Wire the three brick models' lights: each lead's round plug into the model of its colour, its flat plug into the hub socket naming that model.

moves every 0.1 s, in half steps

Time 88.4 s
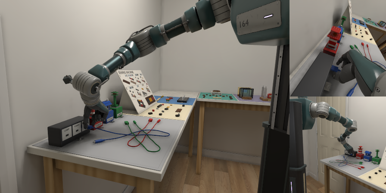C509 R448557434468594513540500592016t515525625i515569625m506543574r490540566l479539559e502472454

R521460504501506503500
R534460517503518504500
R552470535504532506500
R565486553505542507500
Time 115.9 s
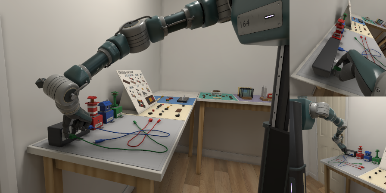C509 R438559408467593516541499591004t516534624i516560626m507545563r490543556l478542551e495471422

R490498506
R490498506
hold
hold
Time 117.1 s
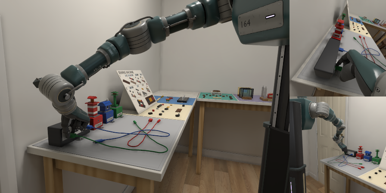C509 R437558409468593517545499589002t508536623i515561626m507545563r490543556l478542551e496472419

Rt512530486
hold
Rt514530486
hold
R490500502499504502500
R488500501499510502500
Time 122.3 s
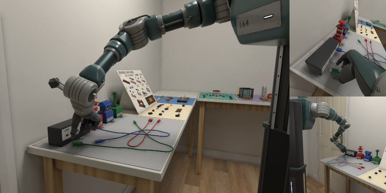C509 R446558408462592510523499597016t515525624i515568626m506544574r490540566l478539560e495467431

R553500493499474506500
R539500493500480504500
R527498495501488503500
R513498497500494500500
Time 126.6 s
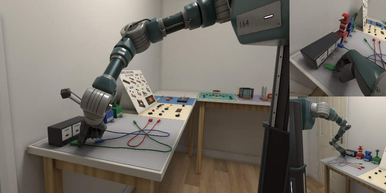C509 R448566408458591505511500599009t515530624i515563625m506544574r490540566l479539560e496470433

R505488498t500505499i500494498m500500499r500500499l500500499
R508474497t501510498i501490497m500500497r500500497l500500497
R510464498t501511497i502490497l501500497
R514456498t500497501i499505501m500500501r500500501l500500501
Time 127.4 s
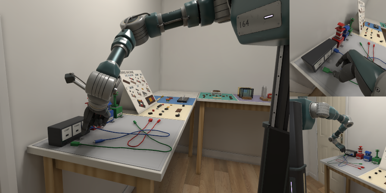C509 R452554408458591504511500599008t515531624i515562625m507544574r490540565l479539559e495462439

R503496499
hold
R503498499
Ri500501500
Rt499495501i499507501
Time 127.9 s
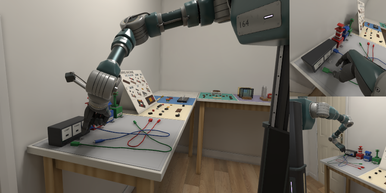C509 R452554408458591505511500599009t515530624i515563626m507544574r490540566l479539560e495462439

Rt500483503i499518502
Rt500472502i499532501
Rt500464498i499533498
Rt500473496i501524496
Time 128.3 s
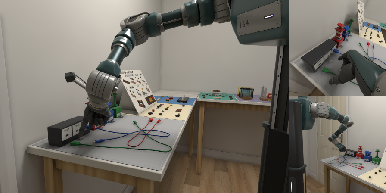C509 R452554408458591505511500599057t515498626i514597626m507544574r490540566l479539560e495462439

Ri501512497
Rt500494498
hold
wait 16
Rt500506502i500498501
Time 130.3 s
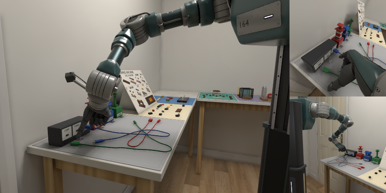C509 R452554408458591505511500599071t515488623i515604624m507544574r490540566l479539560e495462439

Rt500513501i500493501
Rt501515500i500488501
Rt501512497i500487498
Rt500509492i500489492
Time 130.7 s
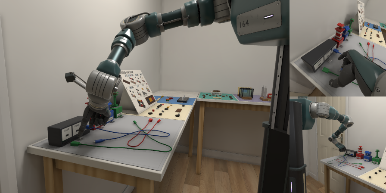C509 R452554408458591505511500599050t515503623i515592625m507544574r490540566l479539560e495462439

Rt500512485i500488485
Rt501510486i501489485
Rt501511490i501490490
Rt501510495i501490496
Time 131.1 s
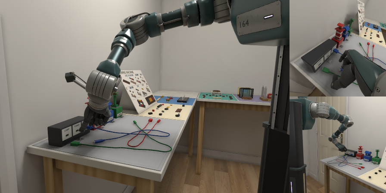C509 R452554408458591505511500599029t516516608i516576609m507544574r490540566l479539560e495462439

Ri501491499
Rt501509499i501495499
Ri501495500
Rt499496500i500498499
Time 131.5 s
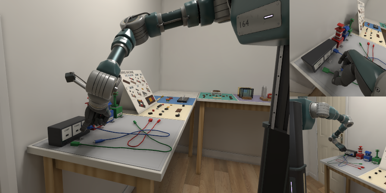C509 R452554408458591505511500599014t517527606i517568607m507544574r490540566l479539560e495462439

Rt500495500i500499500
Rt501500500i500498500
Rt501503500
Rt500504500
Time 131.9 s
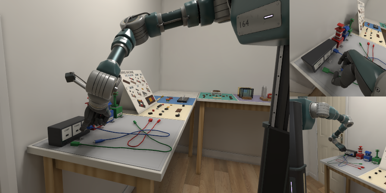C509 R452554408458591505511500599015t517525606i517566607m507544574r490540566l479539560e495462439

Ri500498499
Rt500505498i501495498m500500498r500500498l500501498
Rt500502500i500500501m499500500r500500501l501500500
Rm500500501
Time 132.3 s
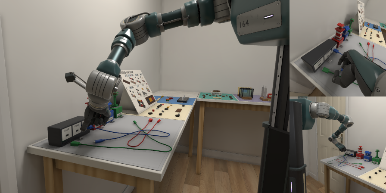C509 R452554408458591505511500599009t517530605i518562607m506544573r490540565l479539558e495462439

Ri499503501l500500501
hold
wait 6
R503500499
R501504498
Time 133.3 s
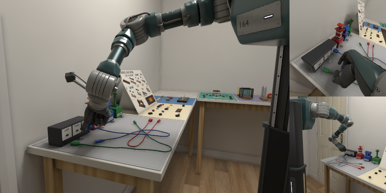C509 R452554408458591505511500599011t517529606i517565608m507544574r490540566l478539559e495462439

R501510498
R502514496
R500520496499500497500
R499522497
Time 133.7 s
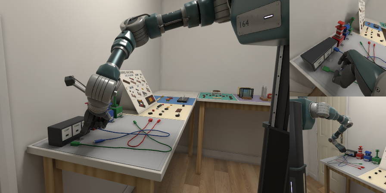C509 R452557407459591504511500599011t517529606i517565608m507544574r490540566l478539559e495464437

R499524497499500497500
R501522498
R501516498501500498500
R501510498
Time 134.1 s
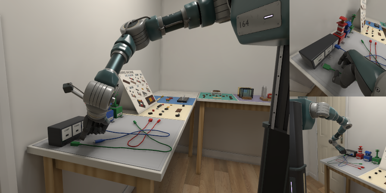C509 R452562407460592504511500599011t517529606i517565608m507544574r490540566l478539559e495467435

hold
R501500498
hold
hold
R500504500
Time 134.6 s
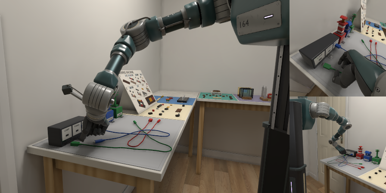C509 R451563407461592504511500599011t517529606i517565608m507544574r490540566l478539559e495468435

R493510501
R487518500500502500500
R484524501499504497500
R487526500
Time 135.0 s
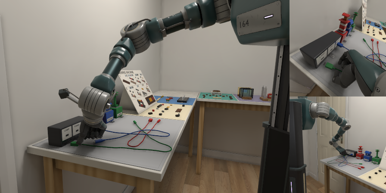C509 R449567407462592505512500599011t517529606i517565608m507544574r490540566l478539559e496470432

R488524501500502500500
R493516501
R498510499
hold
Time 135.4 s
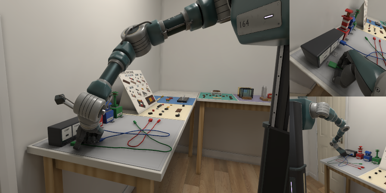C509 R446571408462592505513500599010t517529606i517565608m507544574r490540566l478539559e497473430

Rr499500500
Rt500502500i500497500
Rt500505500i500495500
hold
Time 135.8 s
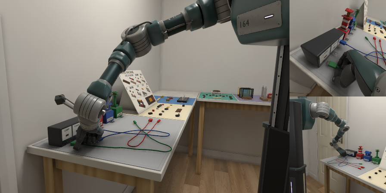C509 R446571407462592505513500599008t518530606i518563608m507544574r490540566l478539559e497473430

Ri501495500
Ri501495500
hold
Rt500502500i500495500
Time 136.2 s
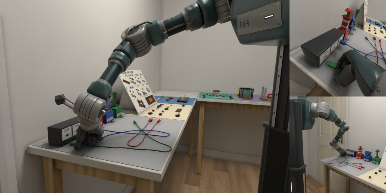C509 R446571408462592505513500599002t518534606i519558608m507544574r490540566l478539559e497473430

Rt500503500i500495500
hold
Rt500503500i501496500
Rt500500499i500499499m500500499
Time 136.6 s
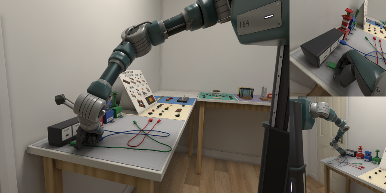C509 R446571408462592505513500599000t518536606i519554608m507544574r490540566l478539559e497473430

Rt500504498i501495498m500500497r500500497l501500498
Rt500507496i501493495
Rm500500497l501500497
Rm500500497r500500497
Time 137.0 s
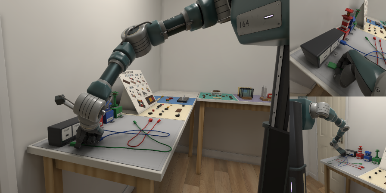C509 R446571408462592505513500599000t518536605i519552607m507544572r490540564l479539557e497474430

Ri501494497m500500497l501500498
Rm500500497r500500497l501500498
Rm500500497r500500497l500500498
hold
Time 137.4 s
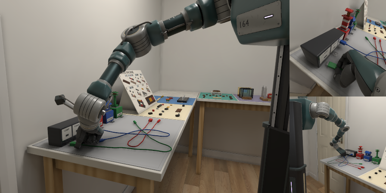C509 R446571408462592505513500599000t518537605i519552607m507544568r490540561l479539555e497474430

R503500499t500507497m500500497r500501497l500500498
hold
R503498499i501493497m500500497r500501498l501501498
R504494500
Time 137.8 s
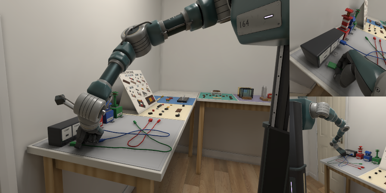C509 R446571408462592505513500599000t518537606i519552607m507544564r490541558l479540552e497473430

R505488498500504500500i501494497m500501498r500501498l500501499
R506482496499510497500t501505498i501496498l500501499
R506478492500516496500t501504499m500501500r500502499
R506476492499520493500m500500501r500501501l500501500
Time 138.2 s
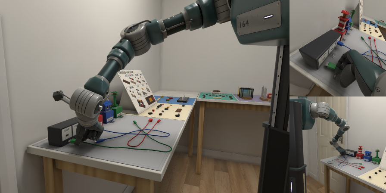C509 R447568407464593507520500598000t518536606i519552608m507545563r490542556l478541551e496472429

R505474489499522493500m500500502l500500501
R504476491499522493500
R504482493498516495500
R504488496499510497500
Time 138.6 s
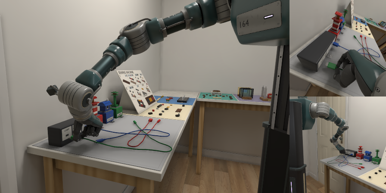C509 R448563406471595511535500594000t518536607i519552608m507545565r490542557l478541552e496471427

R504492497500506500500
R503496499500502500500
hold
R503500499
R501500498
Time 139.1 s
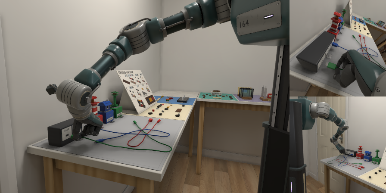C509 R448563406471595512536500593000t518536607i519552608m507545565r490542557l478541552e496471427

R497500501496504503500
R493498505492508503500
R492498507492508503500
R494498504494504504500
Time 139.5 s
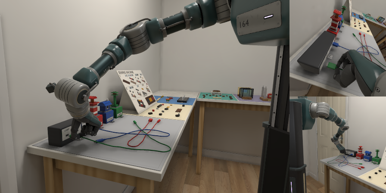C509 R446563407470595508541505591000t518536607i519552608m507545565r490542557l478541552e496471428

R494498499496502503500
R494498499
R495498502
R496498503
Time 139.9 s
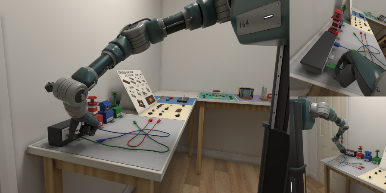C509 R445563407469595508541506591000t518536607i519552608m507545565r490542557l478541552e496471428

R496498503
R497498501
R497498501t501505498
Rt501506497i501495497m500500499r500500499
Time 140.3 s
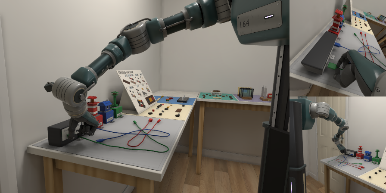C509 R444563407470595507541506591000t517536607i519552608m507545565r490542557l478541552e496471428

Rt501507497i501494497r500501499l500500499
Rt502507496i501493496m500500498
Rt502510495i501491495
R497498501t502514492i502487492
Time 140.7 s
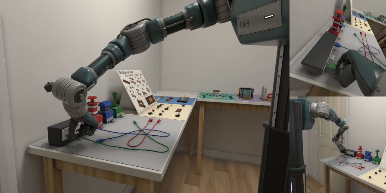C509 R444563407470595507541506591000t517537606i520552608m507545563r490543557l478541551e496471428

R495498502500502500500i502487491
R491498500500504500500t502515492l501501500
R488496501i502486491r499500499
R487496503501504503500
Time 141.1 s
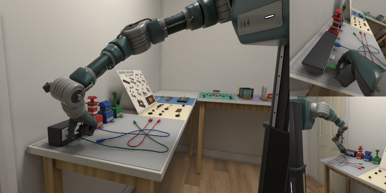C509 R444563407470595508543506590000t516538606i519553608m507545563r490543556l478542551e496472427

R487496505
hold
R490496506
hold
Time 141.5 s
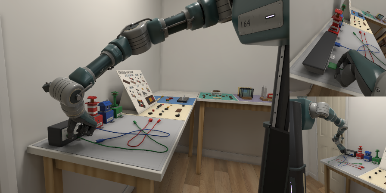C509 R443563407470595508544506590000t516538607i519553608m507545563r489543556l478542551e496472426

hold
R488494505
R486494506500502500500
R483494507
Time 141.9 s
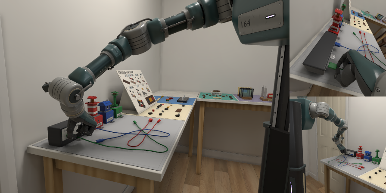C509 R443563407471595508544506589000t516538607i519553608m507545563r489543556l478542551e496472426

R482494509501502503500
R479492510501502503500
R483494507
hold
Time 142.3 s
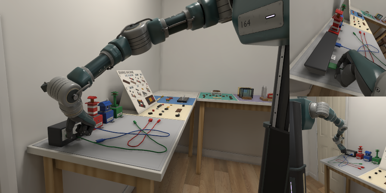C509 R442563407471595508545506589000t515538607i519553608m507545563r489543556l478542551e496472425

hold
R482494509
R479494510
R477494511
hold
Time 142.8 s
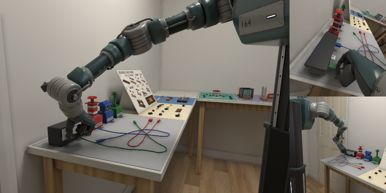C509 R442563407471595508545506589000t515539607i519553608m507545563r489543556l478542551e496473425

R475494510
hold
hold
R491496505501496503500l499500500
R503496499501490503500t503508494i502491493m500499502r500500502l500499501
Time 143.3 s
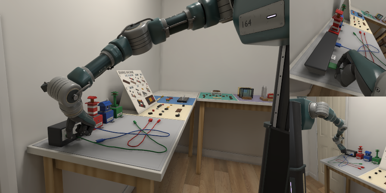C509 R442563407470595508544506590000t515539607i519553608m507545563r489543556l478542551e496472425

R504498497t502498498i500503497m499499506r501498506l501499503
Rt501490500i498512499m499497509l501498507
R503494499t501488502i497513500m500499508r500498507l501499504
Rt501488503i498512501m500500503r500499505
